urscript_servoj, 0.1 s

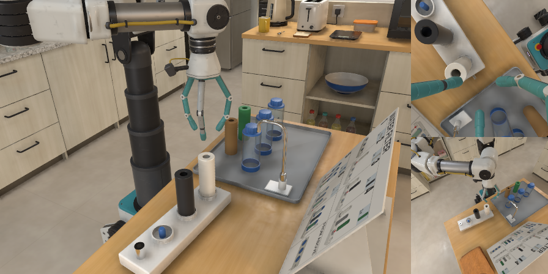R joints 67 57 -78 111 -105 87 117, 429 -215 208, 0 -1 -100, -42 91 -1, 58, tips 0 -36 199, 30 18 199, -30 18 199. Torso joints 486. Base. Camera 864 -853 609, -50 72 -48, 83 55 -3
servoj([1.1627, 1.0030, -1.3621, 1.9324, -1.8328, 1.5247, 2.0477])
rq_move(171)
set_thumb([0.000, -0.036, 0.199])
set_index([0.030, 0.018, 0.199])
set_middle([-0.030, 0.018, 0.199])
set_torso([0.486])
set_base([0.000, 0.000, 0.0000])

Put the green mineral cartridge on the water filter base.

servoj([1.1580, 0.8429, -1.3731, 1.9581, -1.8690, 1.5666, 2.2227])
rq_move(170)
set_base([0.000, 0.000, 0.0002])
